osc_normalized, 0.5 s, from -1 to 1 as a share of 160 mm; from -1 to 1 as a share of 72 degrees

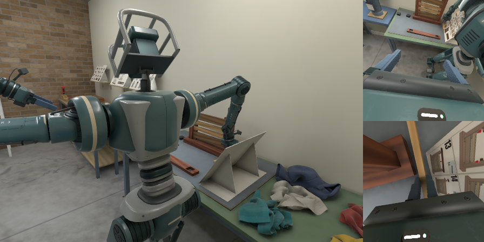R 40 -659 80, -2 -34 -94, -100 5 0, 15. L 362 258 450, -3 -86 -51, -100 4 -1, 110. Base. Camera -598 386 620, 71 -65 -26, -67 -74 3

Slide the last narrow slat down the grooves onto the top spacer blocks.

[0.249, 0.138, 0.650, 0.000, 0.002, -0.359, 1.00, 0.000, 0.000, 0.000, 0.000, 0.000, 0.000, -1.00, 0.000, 0.000, 0.000]
